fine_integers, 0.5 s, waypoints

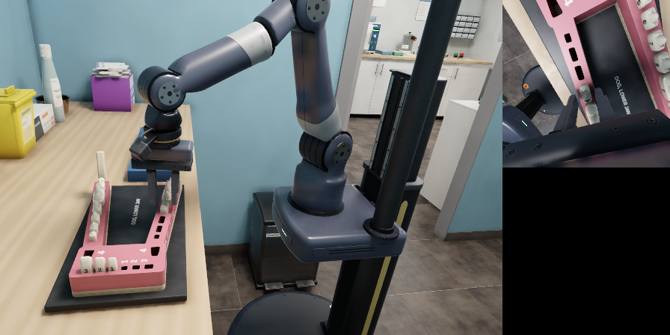R 479 171 86, 1 0 -100, 99 -14 1, 31. Base. Camera 457 803 453, -22 -88 -42, -98 20 8
47928,17077,8628,23634,20627,42,3051,0,0,0

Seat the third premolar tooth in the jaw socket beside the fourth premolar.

48838,10867,14484,23631,20622,5,3051,24,-21,0
